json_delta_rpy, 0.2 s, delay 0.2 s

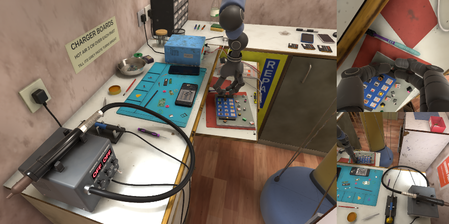R 442 -451 791, -1 -5 -100, -100 -4 1, 8, tips 0 -16 159, 15 14 160, -15 15 160. Base. Camera 943 229 1382, -21 -72 -66, -95 31 -4

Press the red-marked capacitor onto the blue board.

{"arm": {"position": {"x": 0.2, "y": 0.8, "z": -3.1}}}
